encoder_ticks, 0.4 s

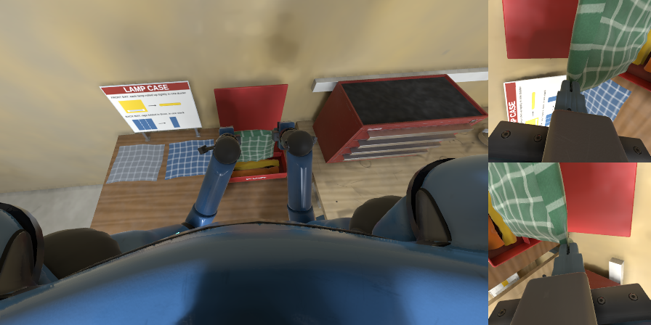R joints -6 -2 141 -4 -91 -86, 503 -190 376, 74 0 -67, 67 0 74, 2. L joints -38 6 130 -27 -95 -65, 501 18 375, 74 0 -67, -67 -1 -74, 2. Torso joints 833. Base. Head -6 63. Camera 93 -6 919, 45 -5 -89, -10 -99 0
1985,2020,3653,2002,1011,1068,2,1617,2121,3526,1737,970,1314,2,833,0,0,2048,1982,2764

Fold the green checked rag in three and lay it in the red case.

1986,2026,3642,2003,1014,1067,1,1624,2126,3516,1742,975,1313,0,833,21,0,2048,1981,2764
